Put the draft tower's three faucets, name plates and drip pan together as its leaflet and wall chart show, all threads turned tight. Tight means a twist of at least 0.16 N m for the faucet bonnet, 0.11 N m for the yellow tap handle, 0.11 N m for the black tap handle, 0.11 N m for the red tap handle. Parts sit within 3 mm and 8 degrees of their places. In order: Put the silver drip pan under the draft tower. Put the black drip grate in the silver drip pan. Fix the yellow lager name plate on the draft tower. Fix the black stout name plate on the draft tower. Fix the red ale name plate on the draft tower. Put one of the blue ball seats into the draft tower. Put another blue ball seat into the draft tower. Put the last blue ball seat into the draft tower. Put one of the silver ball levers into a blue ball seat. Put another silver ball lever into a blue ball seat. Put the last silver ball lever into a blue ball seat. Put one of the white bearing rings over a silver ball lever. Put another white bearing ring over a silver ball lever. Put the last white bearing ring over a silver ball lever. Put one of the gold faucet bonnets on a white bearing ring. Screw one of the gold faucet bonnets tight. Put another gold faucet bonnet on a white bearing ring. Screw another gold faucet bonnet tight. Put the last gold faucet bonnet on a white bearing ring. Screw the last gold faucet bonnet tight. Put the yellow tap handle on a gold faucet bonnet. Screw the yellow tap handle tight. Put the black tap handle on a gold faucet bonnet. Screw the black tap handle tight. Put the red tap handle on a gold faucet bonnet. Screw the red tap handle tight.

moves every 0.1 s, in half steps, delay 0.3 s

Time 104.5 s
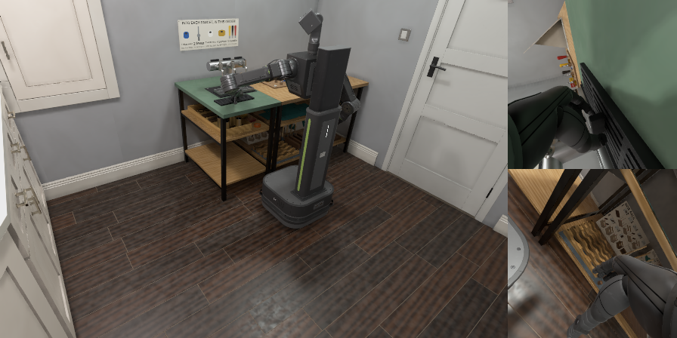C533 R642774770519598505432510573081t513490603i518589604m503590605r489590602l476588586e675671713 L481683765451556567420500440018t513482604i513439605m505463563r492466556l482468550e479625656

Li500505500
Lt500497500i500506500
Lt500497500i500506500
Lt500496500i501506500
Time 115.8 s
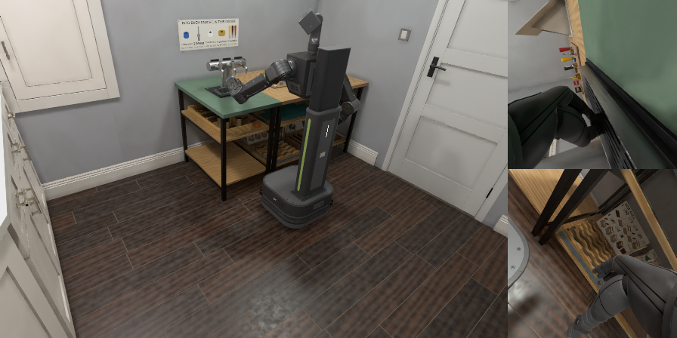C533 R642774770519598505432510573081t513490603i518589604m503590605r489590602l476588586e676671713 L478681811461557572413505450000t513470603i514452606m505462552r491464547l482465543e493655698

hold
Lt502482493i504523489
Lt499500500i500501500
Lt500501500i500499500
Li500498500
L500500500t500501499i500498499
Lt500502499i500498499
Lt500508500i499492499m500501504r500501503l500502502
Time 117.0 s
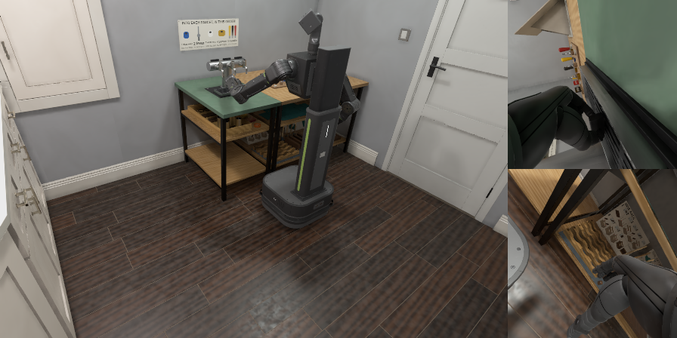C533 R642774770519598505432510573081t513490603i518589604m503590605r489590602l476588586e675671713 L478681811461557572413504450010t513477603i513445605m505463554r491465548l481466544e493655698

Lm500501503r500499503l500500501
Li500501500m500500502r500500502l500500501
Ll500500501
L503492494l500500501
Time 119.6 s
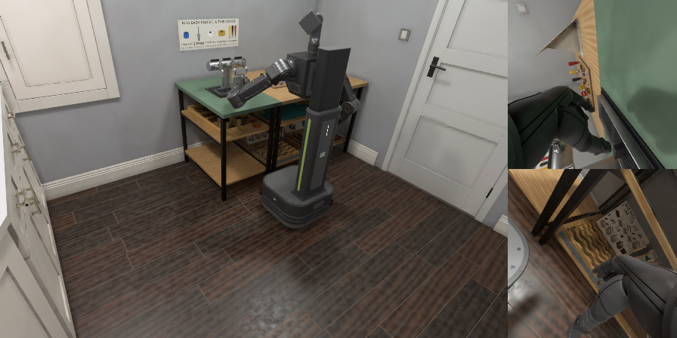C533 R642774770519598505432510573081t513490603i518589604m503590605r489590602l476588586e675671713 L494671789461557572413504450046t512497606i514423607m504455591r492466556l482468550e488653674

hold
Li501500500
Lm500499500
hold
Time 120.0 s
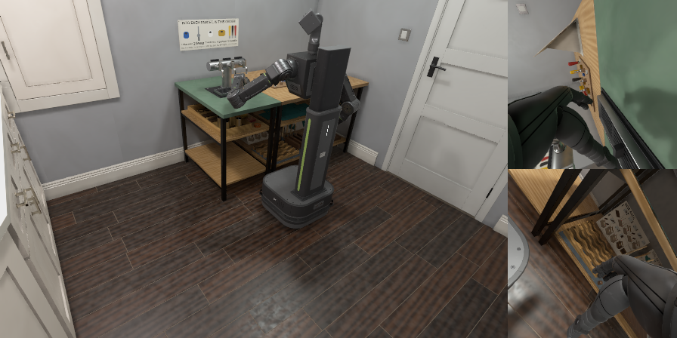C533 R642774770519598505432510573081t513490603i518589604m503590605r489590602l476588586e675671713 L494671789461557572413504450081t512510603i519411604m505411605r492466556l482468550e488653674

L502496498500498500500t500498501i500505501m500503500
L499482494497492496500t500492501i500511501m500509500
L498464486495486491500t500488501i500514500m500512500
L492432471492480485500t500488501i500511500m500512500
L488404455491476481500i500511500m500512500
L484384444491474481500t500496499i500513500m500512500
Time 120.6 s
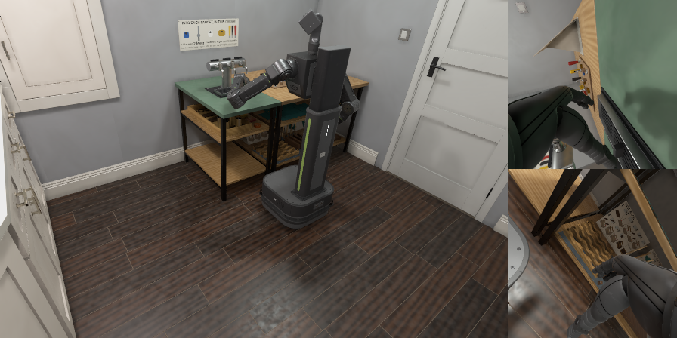C533 R642774770519598505432510573081t513490603i518589604m503590605r489590602l476588586e675671713 L494670789461558572414505449081t512509604i520417605m505414605r492466556l482468550e488653674

L481378438492474483500t500497498i500512500m500512500
L473374437489472481500t500492499i500505500m500512500
L464376440489468477500t500490500i500505500m500505500
L447386449489464475500t500488500m500505500
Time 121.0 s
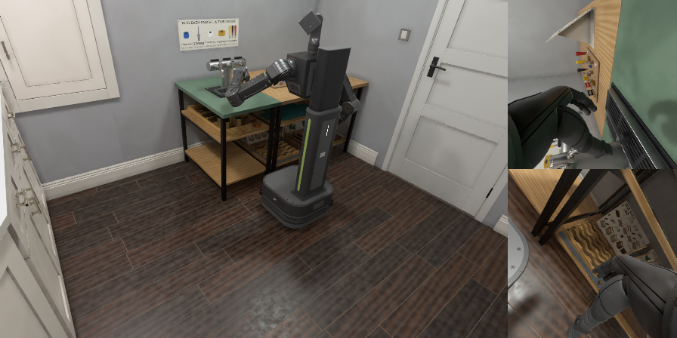C533 R642774770519598505432510573081t513490603i518589604m503590605r489590602l476588586e675671713 L492657782458565563422510438052t512496605i520433605m505430605r492466556l482468550e485648670

L430398461489460477500t500499500i500501500m500501500
L410414476491458481500t501490498i499506498m500508498r500500499
L395428488494454487500t500498500i500501500m500501500r500501500
L381448502497452492500t500496500e487464522
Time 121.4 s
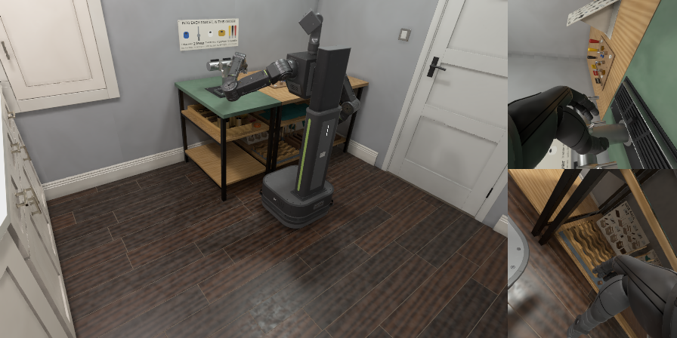C533 R642774770519598505432510573081t513490603i518589604m503590605r489590602l476588586e675671713 L485635771456575549439515423031t513484605i520442605m505441605r492466556l482468550e479636667

L372460510497452494500t500492499i500502500m500503500r500500499e487462526
L376466507497452496500t502477493i499511497m499511496r500500498l501499498e488460530
L387466499499452494500t500498500i500501500m500501500r500499500l501500500e489458522
L411464484503452495500t499507502i501495501m500495501r500500501l500500501e491462507
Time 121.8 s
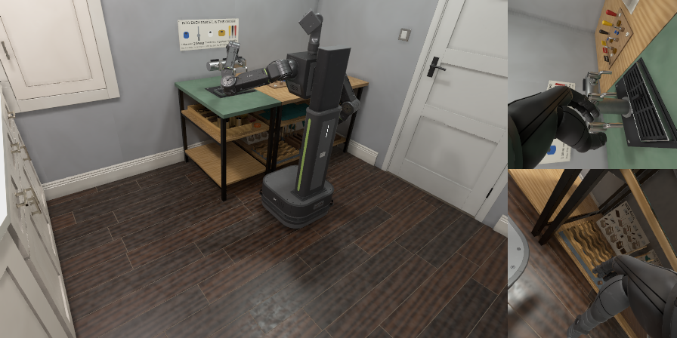C533 R642774770519598505432510573081t513490603i518589604m503590605r489590602l476588586e675671713 L466624769451580534462516409025t513481604i520443605m505443605r492467556l482468550e477629671

L433460471510454497500
L456460458518456498500m500496501
L475460451524458499500i500499500
L490458445528460498500
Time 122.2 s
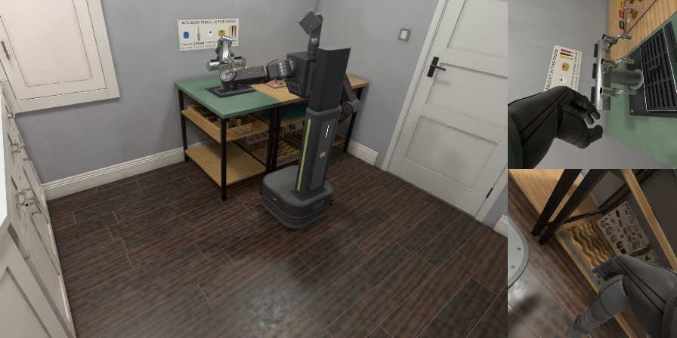C533 R642774770519598505432510573081t513490603i518589604m503590605r489590602l476588586e676671713 L448618768447583520490517402018t513475604i520444605m505445605r492466555l482467550e475623674

L500458439528462498500
L510458438526466498500
L514462440524470499500
L517466447520476499500
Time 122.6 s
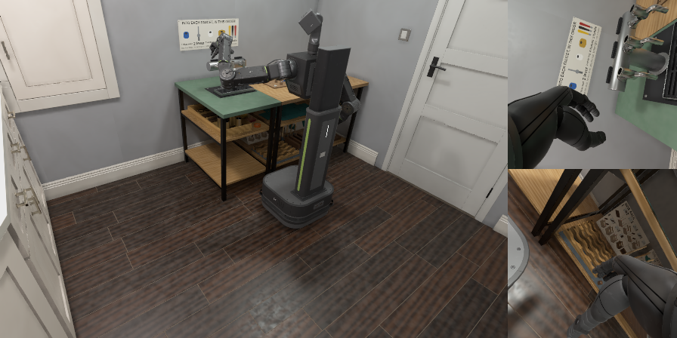C533 R642774770519598505432510573081t513490603i518589604m503590605r490590602l476588586e676671713 L443611759444581518514531406024t512479605i520443605m505442605r492466556l482467550e476622666

L516472455516480500500
L512482472510488499500
L506490485
hold
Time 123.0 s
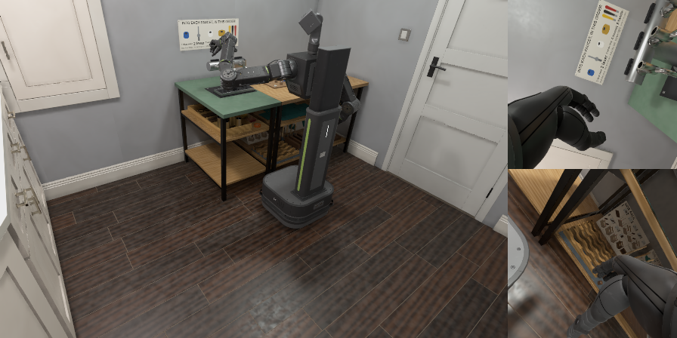C533 R642774770519598505432510573081t513490603i518589604m503590605r489590602l476588586e676671713 L445605749441579520530543415024t512479605i520443605m505442605r492466556l482467550e477619657

L502498500
hold
hold
hold
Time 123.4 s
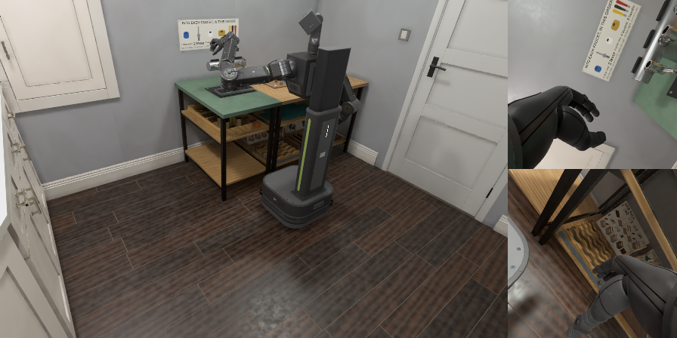C533 R642774770519598505432510573081t513490603i518589604m503590605r489590602l476588586e676671713 L446603747441578520533546417024t512479605i520443605m505442605r492466556l482467550e478619655

B500500499
B501498493
B502494481
B503490467
B504487455
B505483444
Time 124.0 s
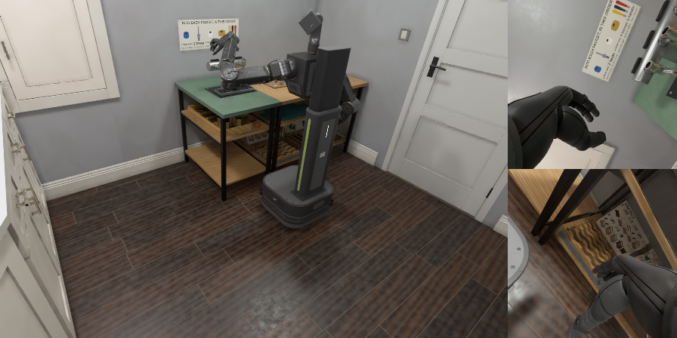C533 R642774769519598505433510573081t513490603i518589604m503590605r490590602l476588586e676671713 L446603748441578520532546417024t512479605i520443605m505442605r492466556l482467550e477619657

B505480436
B506479429
B506478425
B506477424
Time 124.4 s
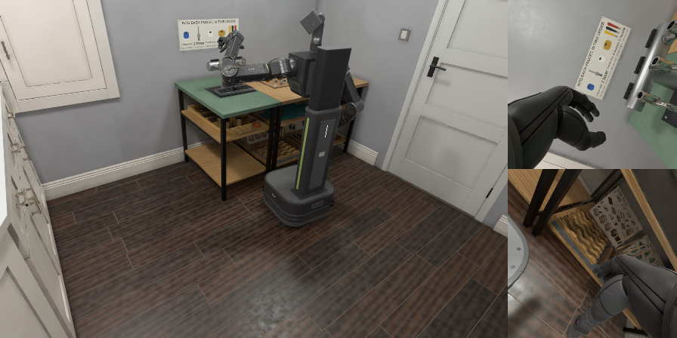C533 R656774768520598502443510581081t513490603i518589604m503590605r490590602l476588586e682671708 L458603772444578528522546414024t512479605i520443605m505442605r492466556l482467550e477619678

B506477426
B506479431
B505481438
B505484446
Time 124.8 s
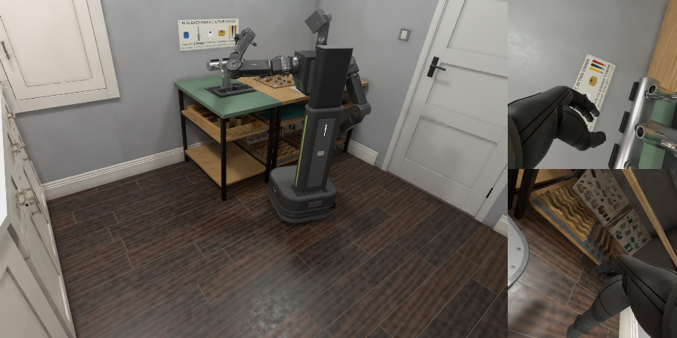C533 R677774763520598498462510592081t513490603i518589604m503590605r489590602l476588586e689671698 L486604810452579539502545411024t512479605i520443605m505442605r492466556l482467550e484619713

B504488457
B503491470
B501495484
B501498492
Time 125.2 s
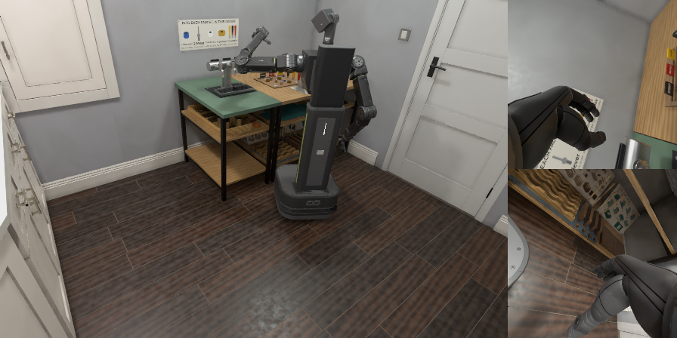C533 R695775754519598494480510597081t513490603i518589604m503590605r489590602l476588586e695671688 L516603836460578547485545412024t512479605i520443605m505442605r492466556l482467550e495619742

B504500488
B509499476
B514498462
B518497449
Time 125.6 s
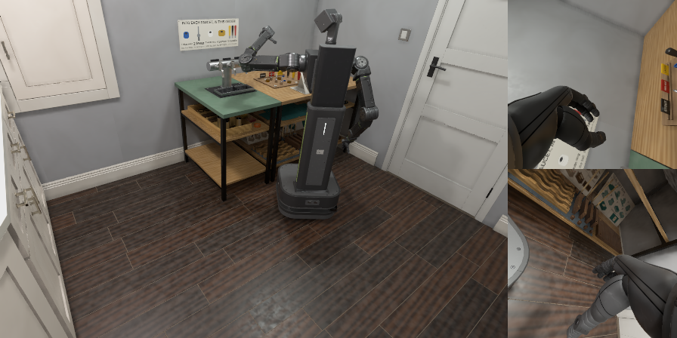C533 R700775750518598493486510599081t513490603i518589604m503590605r489590602l476588586e696671685 L527603844463578550480545413024t512479605i520443605m505442605r492466556l482467550e500619750

B521496439
B524495432
B526495427
B526495425
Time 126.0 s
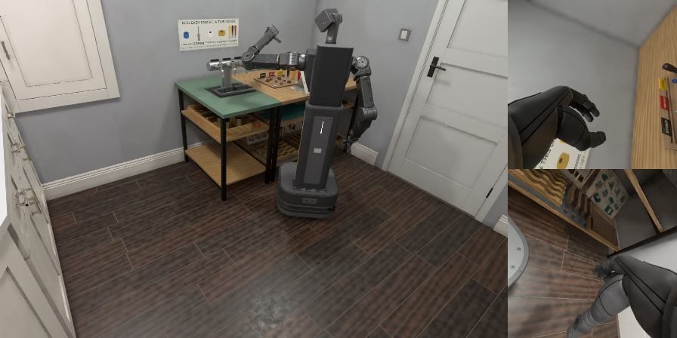C533 R706774747517598491499510600081t513490603i518589604m503590605r489590602l476588586e692671682 L546603862470578554469546417024t512479605i520443605m505442605r492466556l482467550e509619777

B526495425
B525495427
B523495433
B521496441
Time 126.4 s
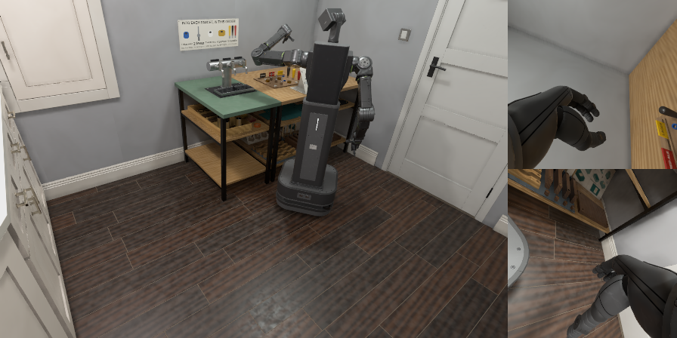C533 R714774740515598487518510598081t513490603i518589604m503590605r489590602l476588586e689671679 L578604884481579559453545424024t512479605i520443605m505442605r492466556l482467550e524619804

B517497451
B513498462
B509498476
B504499489
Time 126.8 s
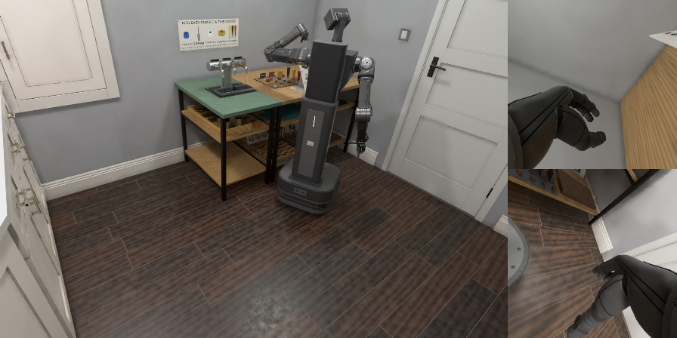C533 R721774732512598485537510592081t513490603i518589604m503590605r489590602l476588586e684671677 L617603900493578562439545435024t512479605i520443605m505442605r492466556l482467550e547619832

hold
hold
hold
hold
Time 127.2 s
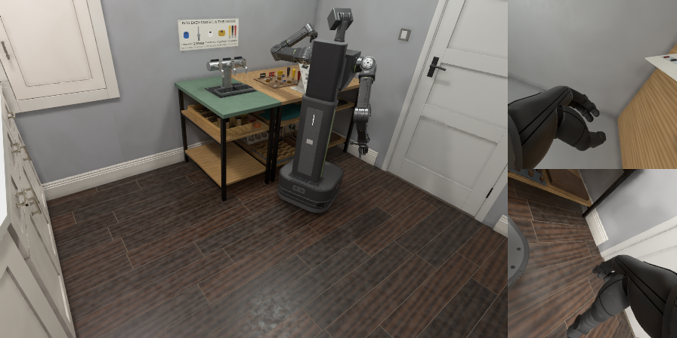C533 R723775728511598484545510589081t513490603i518589604m503590605r489590602l476588586e682671676 L633603904498578562434545440024t512479605i520443605m505442605r492466556l482467550e558619842

hold
hold
hold
L484510507497492497500
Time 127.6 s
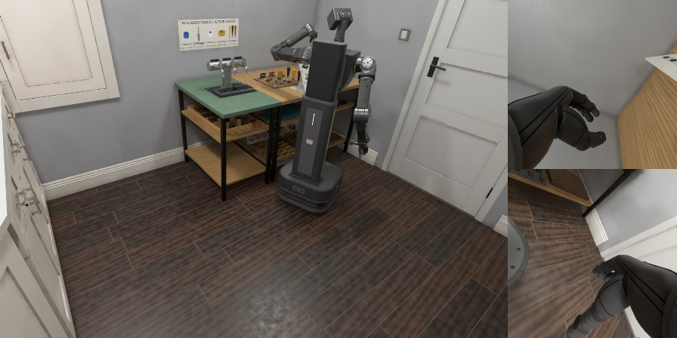C533 R723774728511598484545510589081t513490603i518589604m503590605r490590602l476588586e682671677 L633603904498578562434546440024t512479605i520443605m505442605r492466556l482467550e558619842

L468524515493482494500
L447542527490472490500
L433554534489466487500
L423562540487462487500
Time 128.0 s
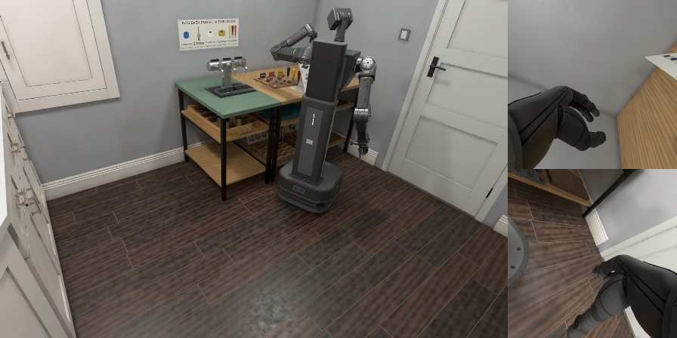C533 R723774728511598484545510589081t513490603i518589604m503590605r489590602l476588586e682671677 L632604904497579561436545438024t512479605i520443605m505442605r492466556l482467550e558619842

L421564542485458486500
L421566542485458486500
L423568540485456484500
L426568539485456484500
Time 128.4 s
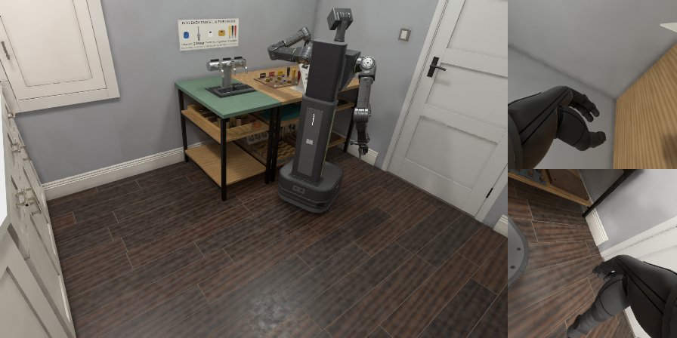C533 R723774728511598484545510589081t513490603i518589604m503590605r489590602l476588586e682671677 L618615911491584553456544422024t512479605i520443605m505442605r492466556l482467550e551616836

L428568537483456484500
L432568536483456486500
L435568535485458486500
L440568531485458486500
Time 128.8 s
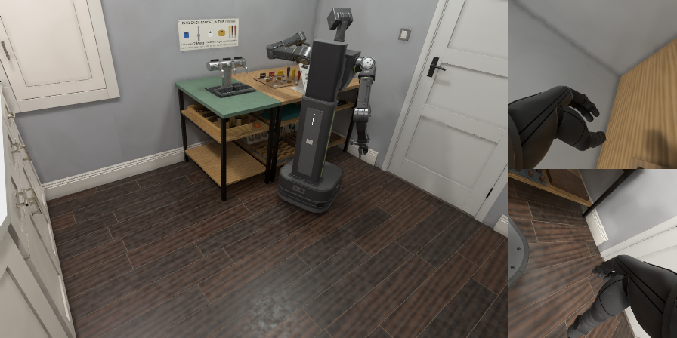C533 R723774728511598484545510589081t513490603i518589604m503590605r489590602l476588586e682671677 L607626917488589543478540411024t512479605i520443605m505442605r492466556l482467550e548615834

L440568531485458486500
L442572530485458486500
L442578532485458486500
L437588535487460487500
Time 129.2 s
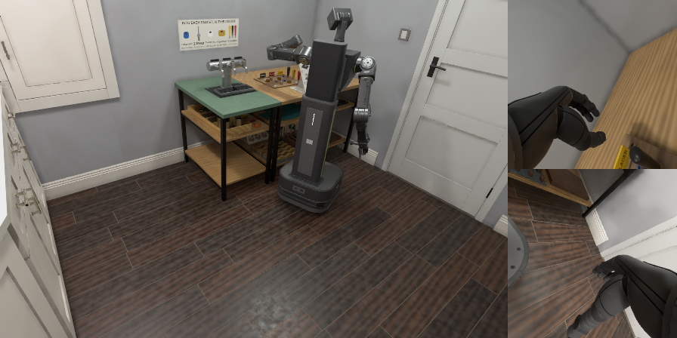C533 R723774728511598484545510589081t513490603i518589604m503590605r489590602l476588586e682671677 L595638923487594531504532405024t512479605i520443605m505442605r492466556l482467550e549617834

L432594536487462487500
L435592533487462487500
L444582528487464487500
L460564522488466489500e535526518
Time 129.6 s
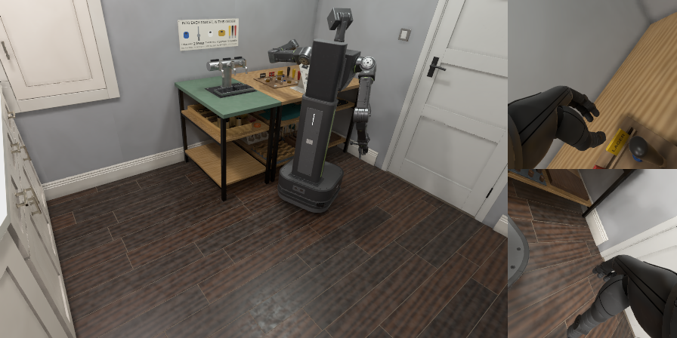C533 R723774728511598484545510589081t513490603i518589604m503590605r489590602l476588586e682671677 L583654929489598518532521408024t512479605i520443605m505442605r492466556l482467550e553625837

L472546514490472492500e532518520
L486530507493478494500
L491520504495482495500
L498512502
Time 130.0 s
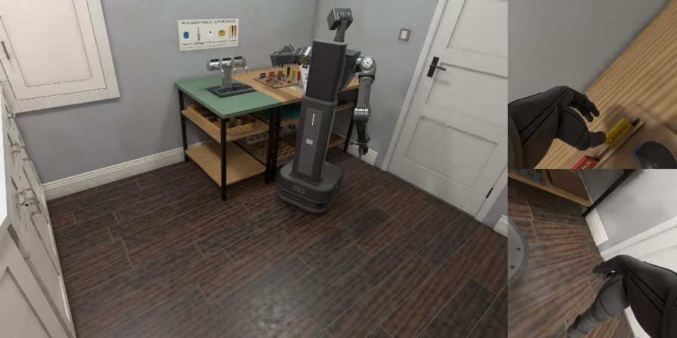C533 R723774728511598484545510589081t513490603i518589604m503590605r489590602l476588586e682671677 L575666933494599510550512414024t512479605i520443605m505442605r492466556l482467550e557629839

hold
hold
L501498496500500500500
hold
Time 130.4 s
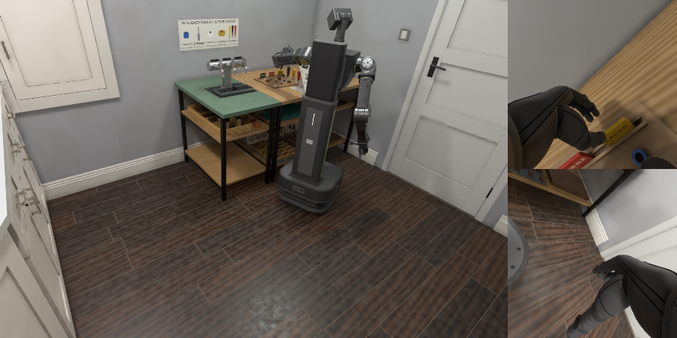C533 R723774728511598484545510589081t513490603i518589604m503590605r489590602l476588586e682671676 L574669934496600506558507419024t512479605i520443605m505442605r492466556l482467550e561631841

hold
L506514499
L514532501
L516546502
L513548499
L509542498
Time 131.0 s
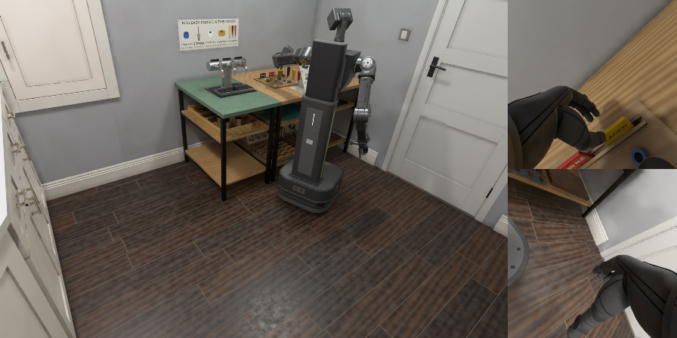C533 R723774728511598484545510589081t513490603i518589604m503590605r489590602l476588586e682671676 L574670934496600506558507419024t512479605i520443605m505442605r492466556l482467550e562632841

L504530499
L502520498
L500512498
hold
